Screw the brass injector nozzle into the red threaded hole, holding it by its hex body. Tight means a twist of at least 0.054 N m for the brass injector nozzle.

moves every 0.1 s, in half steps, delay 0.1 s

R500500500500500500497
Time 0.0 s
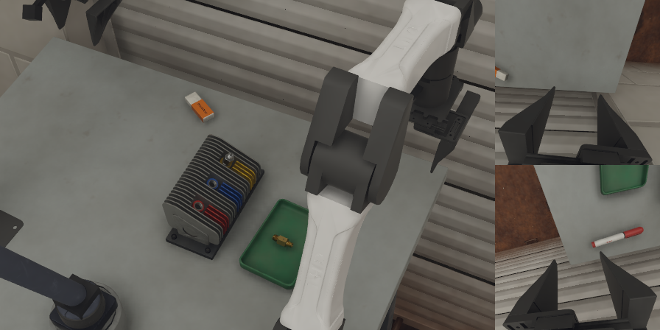C553 R539739427498600497413499550075 L410741501499600498413500549075

R492502498504492500500
R479504496511482503495
R463506489516468504500
R451506487524456505495
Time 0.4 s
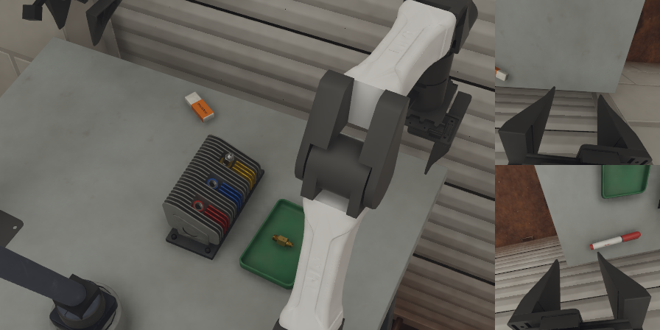C553 R537740427497600500411497545067 L411741501499600498413500550075

R443506482527448507500
R442506480527448507495
R441508479527448507500
R440510477527448507495
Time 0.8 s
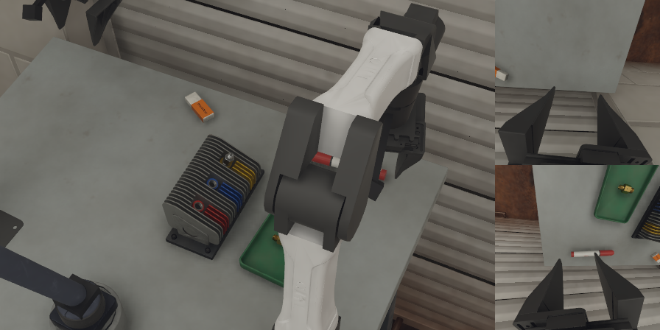C553 R526742423490598517401488508057 L410741501499600498413500549075

R440510477527448507500
R440512477527446507495
R439514475527446507500
R441518474527448507496
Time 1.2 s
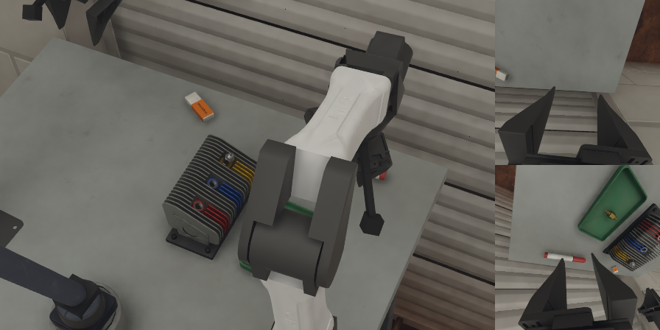C553 R514744419477593529406486469047 L411741501499600498413500550075

R441520474527448507500
R439522475527448507496
R439524475526448505500
R444526475525452506500
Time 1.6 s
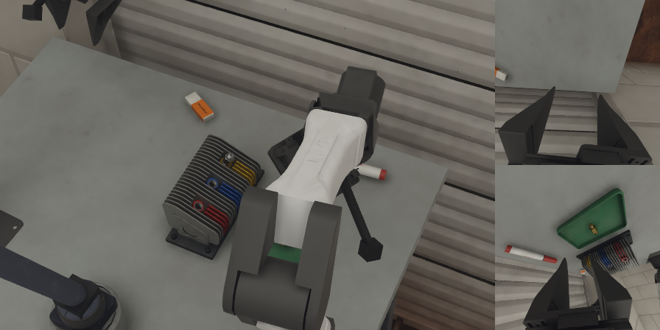C553 R502748414461586534424491436039 L411741501499600498413500550075

R452522477522460506500
R459518482518466503497
R471512489514476504500
R483508494508486502500
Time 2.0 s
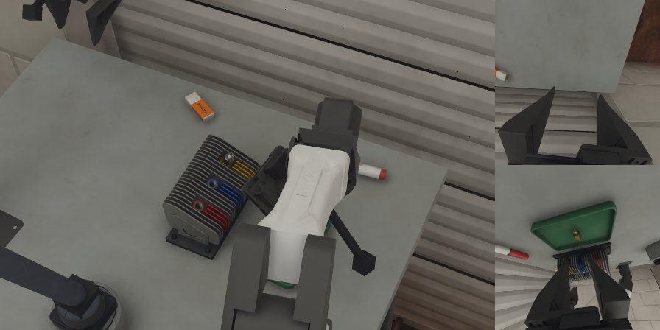C553 R493752410450580534443499418036 L410741501499600498413500549075

R491504496505492501500
R494502497503496501500
R497500499
hold
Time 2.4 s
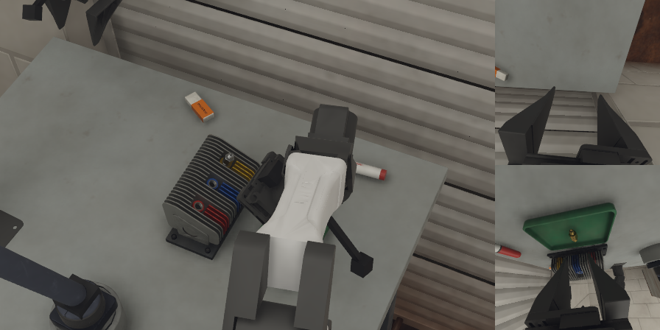C553 R492753410448579534447501415036 L410741501499600498413500550075

R497500499500498500497
R502512499497498499500
R510530497495498499496
R511544496495496499500
R513550495495496499500
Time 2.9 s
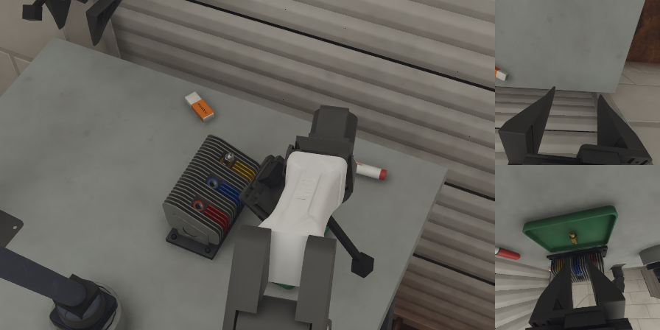C553 R492754410448579533447500415029 L411741501499600498413500550075

R510542497
R504528500497498499500
R502514499
hold
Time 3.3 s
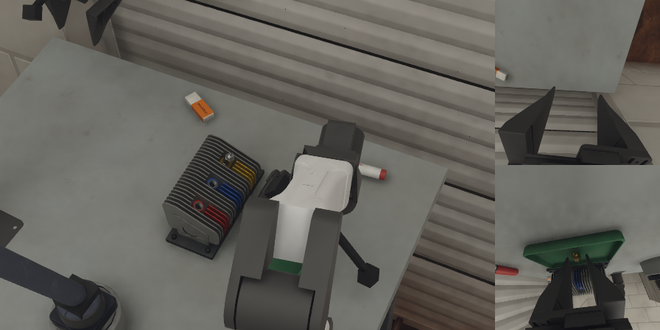C553 R494762409448580529449498414029 L411741501499600498413500550075

R502504499
hold
R502504499500500500497
hold
R502502499500500500497
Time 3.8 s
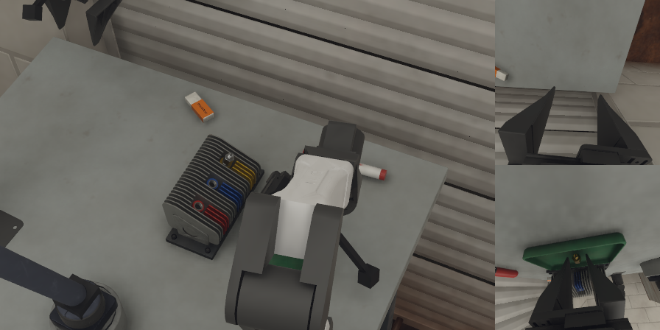C553 R494763409448580528450497414027 L411741501499600498413500550075

R500502500500500500497
R500502500500500500497
R502502499500502500497
R502502499500500500497
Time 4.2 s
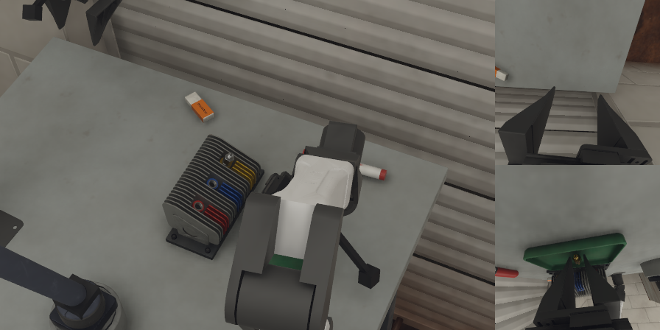C553 R494763409448580528450498414021 L410741501499600498413500550075

R500502500500500500497
R500502500500500500497
R502502499500502500497
R502502499499500498497
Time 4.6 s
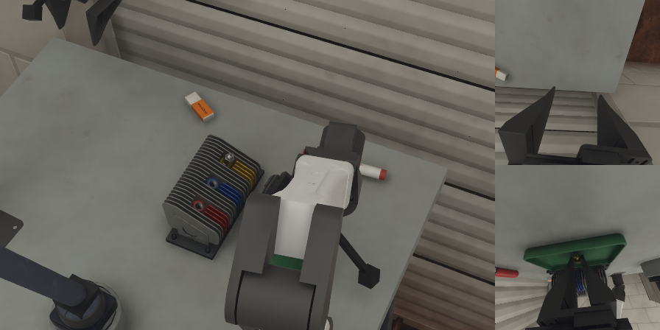C553 R494763409448580528450498414015 L411741501499600498413500550075

hold
R502502499500502500497
R502492499
R501476497499500498500
R501458497
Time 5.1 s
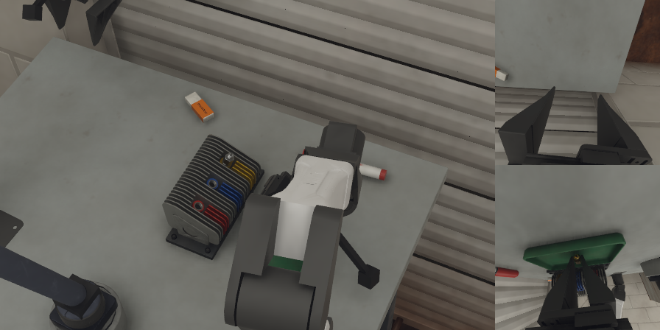C553 R494763408448580528449497414014 L410741501499600498413500549075

R503442501500500500500
R503450501
R501472502
hold
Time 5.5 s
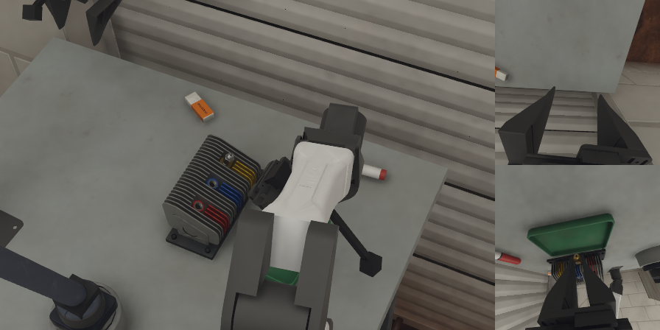C553 R495754408448581528449497414014 L410741501499600498413500550075

hold
R500494504503500498500
R498492504505496493500
R494490506506492483500
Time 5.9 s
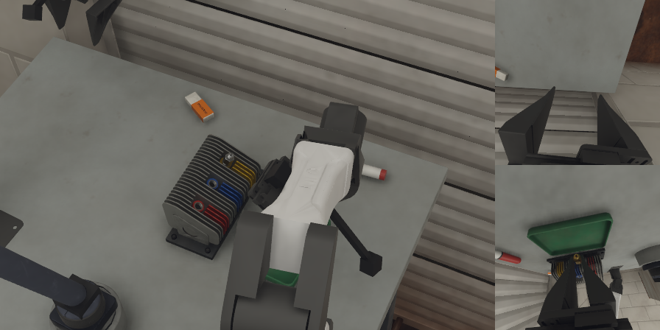C553 R494754408448581527450497414014 L410741501499600498413500549075

R486486508508486474500
R481480511511484468500
R480476514514484464500
R480474514513484462500
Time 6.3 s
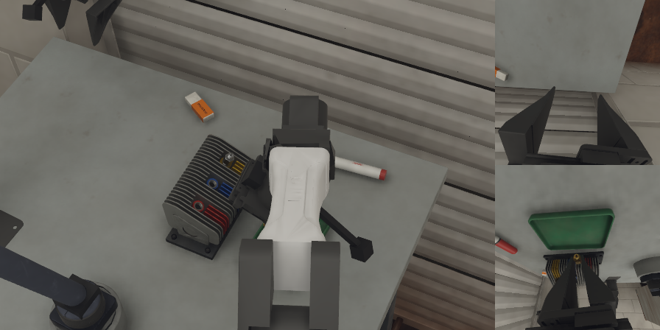C553 R491751409461588527459509409014 L411741501499600498413500550075

R481476511511482463500
R480478509509482464500
R479478508509484464500
R477476509509484464500
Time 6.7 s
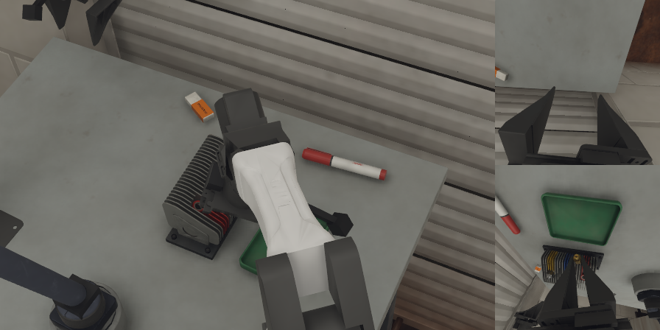C553 R488747410480594529475524406014 L410741501499600498413500549075

R476476510509482464500
R477476511509482464500
R477478511511482463500
R477480511511482463500
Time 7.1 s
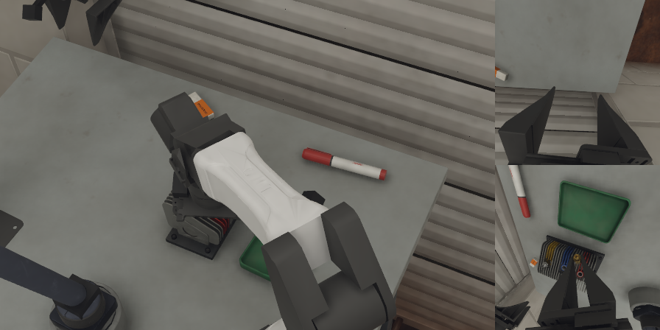C553 R483743412500594534494533406014 L411741501499600498413500550075

R476482510509484464500
R476484510509484464500
R476486510511482463500
R476490510511482463500
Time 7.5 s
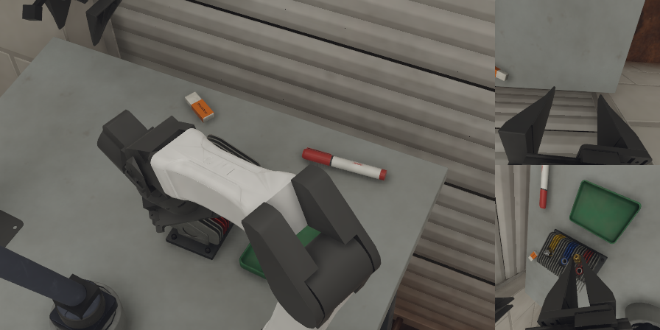C553 R479740414516590540511538408014 L411741501499600498413500550075

R476492510509482464500
R476494510510482466500
R476494510510484466500
R477494509510484469500
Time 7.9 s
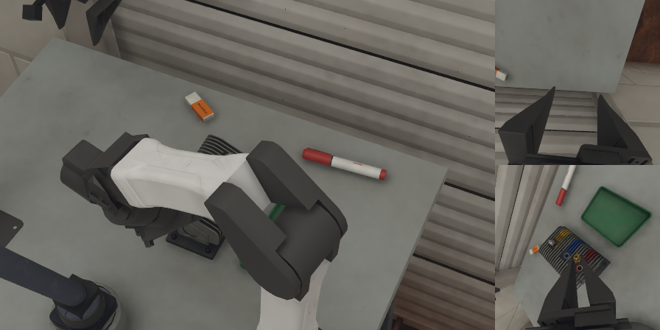C553 R473739416532581550535539415014 L411741501499600498413500550075

R481494507507488473500
R484496505507490480500
R489496504504494486500
R495496503502496492500
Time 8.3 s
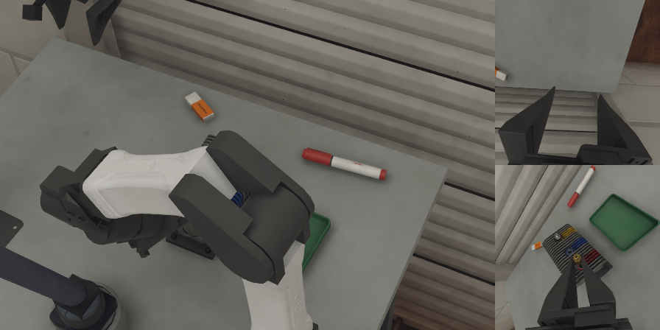C553 R470739417541572556548535419014 L410741501499600498413500549075

R497496502
hold
hold
hold
R493518504502498499500
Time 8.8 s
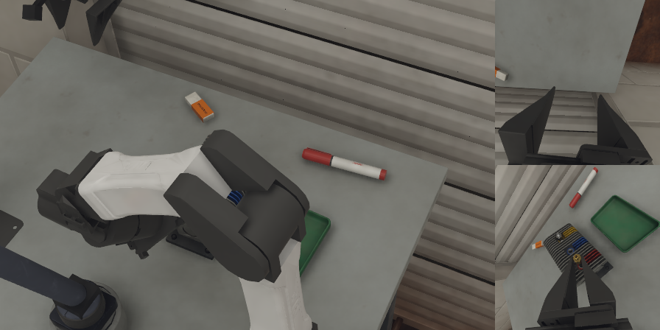C553 R470739417542571556549534420014 L410741501499600498413500550075

R487536505
R490536503502498499500
R497520502
R498506501502498499500
